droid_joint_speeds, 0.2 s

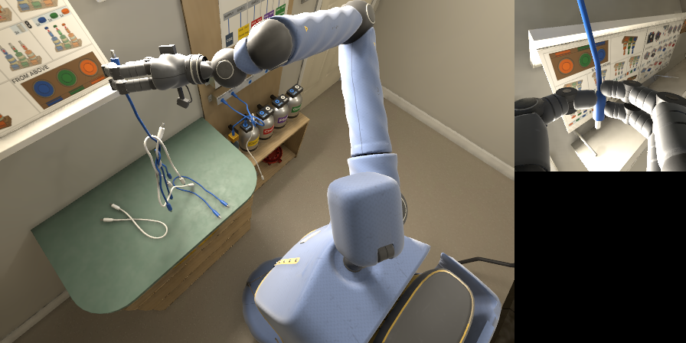R joints 121 34 -71 122 -59 -25 79, 699 121 1535, 75 64 -18, -53 74 41, 5, tips 0 -15 158, 15 9 160, -15 15 161. Torso joints 640. Base. Camera 152 232 1950, 32 -36 -88, -69 -72 5

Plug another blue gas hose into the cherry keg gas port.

[0.00, 0.00, 0.00, 0.00, 0.00, 0.00, 0.00, 1.00, 0.000, 0.000, 0.000, 0.000, 0.000, 0.000, 0.000, 0.000, 0.000, 0.000, 0.000, 0.000, 0.00]
